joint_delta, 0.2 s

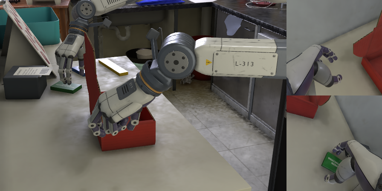R joints 41 43 -53 68 85 -48 -45, 607 -275 825, 0 0 -100, 64 77 0, 73, tips 15 3 125, 23 91 126, 6 91 125, -10 41 66, -21 39 59. L joints 26 52 -35 94 59 -48 29, 580 277 905, -2 -37 -93, -100 3 1, 46, tips 14 -17 124, 24 -77 125, 6 -78 125, -10 -40 66, -21 -39 59. Torso joints 787. Base. Camera 733 1047 1311, -24 -89 -39, -96 27 0

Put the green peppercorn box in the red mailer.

R510474500462498501479501t500499500i500500500m500500500r500500500l500500500 L499501500502499500502499t500500500i500500500m500500500r500499500l500500500
